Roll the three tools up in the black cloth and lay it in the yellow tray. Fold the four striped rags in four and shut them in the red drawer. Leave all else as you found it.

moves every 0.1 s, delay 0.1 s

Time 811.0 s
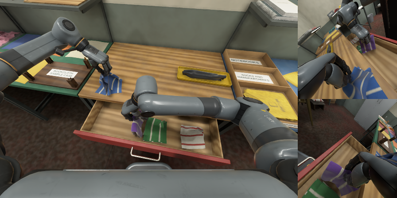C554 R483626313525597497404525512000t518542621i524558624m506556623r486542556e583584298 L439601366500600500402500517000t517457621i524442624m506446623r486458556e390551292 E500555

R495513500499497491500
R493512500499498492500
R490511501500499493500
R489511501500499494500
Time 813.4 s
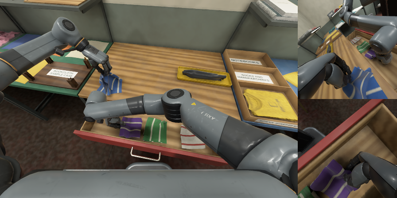C554 R463653316578562494438578495000t517542621i524557624m506556623r486542556e522577301 L440601366500600500402500517000t517457621i524442624m506446623r486458556e390551292 E500555

hold
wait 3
Rt501511496m500495498r500500501
R500500500t500504499i500495498m500498500r500499504e499496501
Rt500494502i500502500m500503502r500497507e498495502
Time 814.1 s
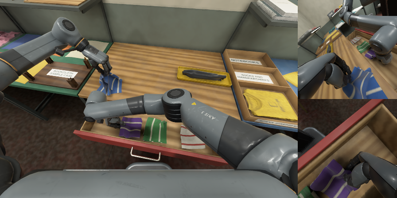C554 R462653316578562494437578495000t517542621i524557624m506556623r486542556e522577301 L439601366500600500402500517000t517457621i524442624m506446623r486458556e390551292 E500555

Rt500492502i500503500m500505502r500499506
Rt500491502i500504501r500500506
Rt499495501i500502501r500500504
R499500500t500496500i500503500m500503500
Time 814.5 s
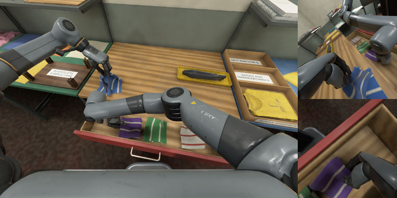C554 R462653316578562494438578495009t517535623i525560625m506560625r487541564e522575302 L440601366500600500402500517000t517457621i524442624m506446623r486458556e390551292 E500555

Rm500503500
Rm500504500
Rt500499500
R500500500t500498500i500502500m500507501
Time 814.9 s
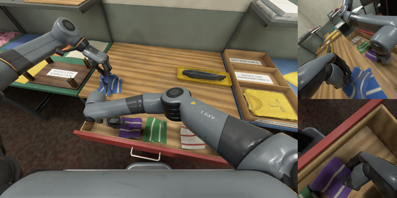C554 R462653316578562494437578496015t517531623i525563625m506561624r487540566e522575301 L439601366500600500402500517000t517457621i524442624m506446623r486458556e390551292 E500555

R499500500i500502500m500508501
R498500500t500496500i500504500m500511501
R497499500500500501500m500511502e498496501
R496499500500500502500t500495500i500505500m500513502e498495502
R495499500500500502500m500513502
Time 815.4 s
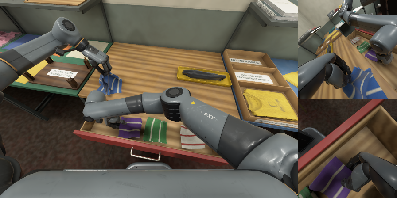C554 R461652316578563494437577496022t517527623i525566625m506565623r487540566e521575302 L439601366500600500402500517000t517457621i524442624m506446623r486458556e390551293 E500555

R493499500500500503500t500496500i500503500m500513502
R491498500500501504500t500498500m500512502
R490498501500501504500t500498500i500502500m500511501
R490498502500501505500m500509501e497496502
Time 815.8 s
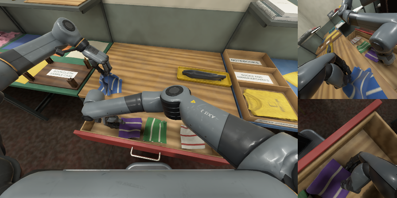C554 R458651316575566494433574497032t517523623i526570625m506573624r487540567e521574302 L439601366500600500402500517000t517457621i524442624m506446623r486458556e390551293 E500555

R489496502500502506500t500498500i500502500e500492504
R489495502501502508500i500501500m500504501e503487508
R490492502501503510500t500498500i500502500m500497500e511489510
R494489501502504511500t500498500m500494499e520493512
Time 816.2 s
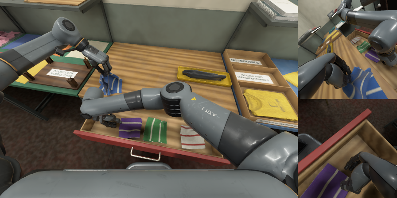C554 R453650317566574493425567499039t517521623i526573625m506581626r487540567e523569305 L440601366500600500402500517000t517457621i524442624m506446623r486458556e391551292 E500555

R497485501502504512500t500497500i500502500e524493514
R499482501502504512500t500498500e528494513
R500480502502504512500t500498500i500502500m500501500
R501479501503504512500m500501500
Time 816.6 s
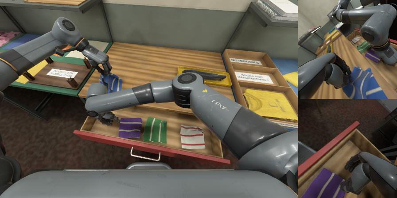C554 R451644318554584492416554505040t517519623i526575625m506576625r487540567e531567309 L439601366500600500402500517000t517457621i524442624m506446623r486458556e390551292 E500555

R501478501503505512500t500498500i500502500m500501500
R502478501503505511500
R502481501502503509500m500501500
R501487500501502506500t500499500
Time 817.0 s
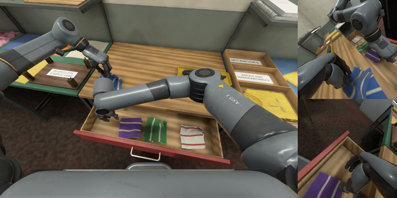C554 R451635318537593494408537514043t517517623i526577625m506577625r487540567e544565313 L439601366500600500402500517000t517457621i524442624m506446623r486458556e390551292 E500555

R500492500501502504500
hold
hold
hold
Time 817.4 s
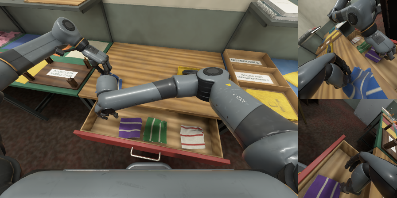C554 R451631318530595494406531517044t517516623i526577625m506577625r487540567e548565313 L439601366500600500402500517000t517457621i524442624m506446623r486458556e390551292 E500555

hold
hold
R500496500e499493501 L501495500e500496500
R500488500e500486501 L501488500e500488500
R501481500e500481500 L500481500e500482500
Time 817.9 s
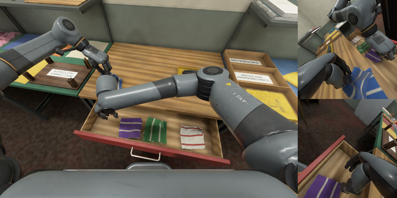C555 R451631318531595495406531517044t517516623i526577625m506577625r487540567e548565313 L440600366500600500402500517000t517457621i524442624m506446623r486458556e390552292 E500555

R501476499e500478500 L500475499e500478500
R500474500e500477500 L500474499e500477500
R500475500e500477500 L500475500e500477500
R500478500e500477500 L500478500e500478500
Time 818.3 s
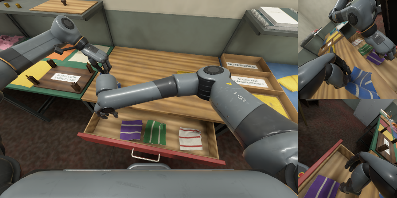C554 R451629319530595494406531517044t517516623i526577625m506577625r487540567e548565314 L440599366500600500402500517000t517457621i524442624m506446623r486458556e390552293 E500555

R500478500e500477500 L500478500e500477500
R500478500e500478500 L500478500e500477500
R500479499e500479500 L500479500e500479500
R500484499e499482499 L500485500e500482500
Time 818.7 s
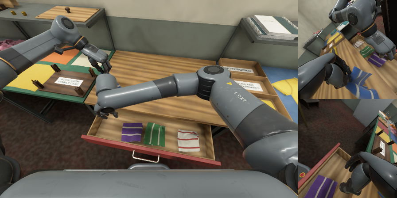C554 R451629319530595494406531517044t517516623i526577625m506577625r487540567e548565314 L440599366500600500402500517000t517457621i524442624m506446623r486458556e390552293 E500555

R500492500e499489499 L500492500e500488500
L500498500
hold
hold
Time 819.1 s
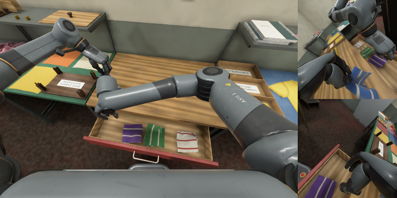C554 R451631318531595494406531517044t517516623i526577625m506577625r487540567e548565313 L439601366500600500402500517000t517457621i524442624m506446623r486458556e390551293 E500555

hold
hold
hold
R505499501500502502500 L501498500500499500500
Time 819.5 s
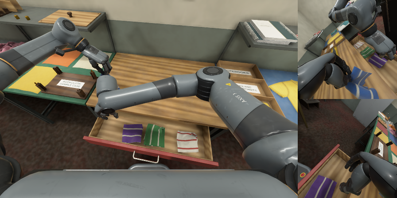C554 R451631318530595494406531517044t517516623i526577625m506577625r487540567e548565314 L440601366500600500402500517000t517457621i524442624m506446623r486458556e390551293 E500555

R510497502499504504500 L502496500500498499500
R516495503498507506500 L504494501500496499500
R520493504497509508500 L504492501500495499500
R523493505497511510500 L505491501500495498500
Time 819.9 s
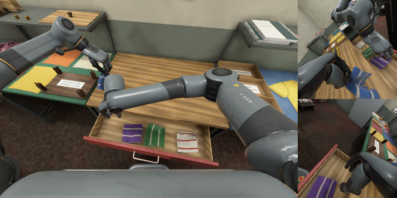C554 R456630319523597491406525524044t517516623i526577625m506577625r487540567e555566313 L441599366501600499401501513000t517457621i524442624m506446623r486458556e390551292 E500555

R524493505497512510500 L505491501500494498500
R524494505497512509500 L505493501500494498500
R523495505496512509500 L505493501500494498500
R521496505495513508500 L505494501500493498500
